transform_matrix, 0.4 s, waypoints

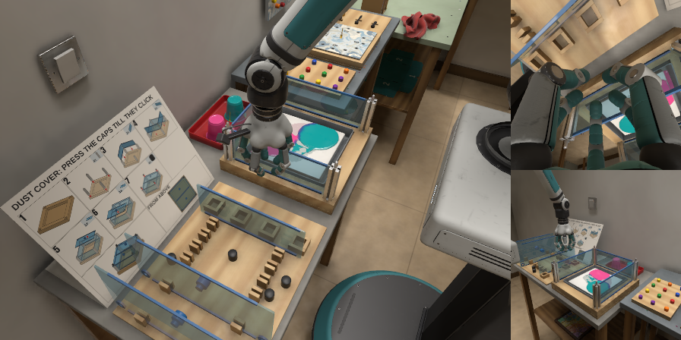R 503 96 161, 0 -2 -100, 1 -100 2, 36, tips 0 -26 147, 25 -8 147, 15 21 146, -15 21 146, -25 -8 147. Base. Camera 239 626 777, 33 -59 -73, -87 -49 0
matrix: 1.000 0.013 -0.004 0.503 0.013 -1.000 -0.023 0.096 -0.004 0.023 -1.000 0.161; gripper: 0.036; thumb: 0.000 -0.026 0.147; index: 0.025 -0.008 0.147; middle: 0.015 0.021 0.146; ring: -0.015 0.021 0.146; little: -0.025 -0.008 0.147
base: 0.000 0.000 0.000

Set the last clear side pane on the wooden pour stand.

matrix: 1.000 0.014 -0.004 0.500 0.014 -1.000 -0.008 0.180 -0.004 0.008 -1.000 0.136; gripper: 0.037; ring: -0.015 0.021 0.147
